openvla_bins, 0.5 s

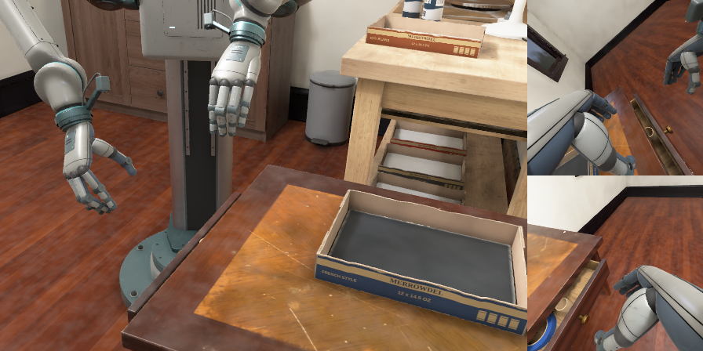R -267 21 924, 63 64 45, -25 71 -66, 74, tips 15 3 122, 21 92 122, 4 93 123, -13 93 120, -28 93 103. L -67 -101 892, -4 88 47, 29 -44 85, 75, tips 15 -2 122, 21 -92 122, 4 -93 123, -12 -93 119, -28 -93 103. Camera 658, 5 -88 -46

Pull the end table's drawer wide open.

149 176 156 150 190 95 205 128 128 128 128 128 128 128 128 128 128 128 128 128 128 128 105 141 138 129 141 136 206 128 128 128 128 128 128 128 128 128 128 128 128 128 128 128
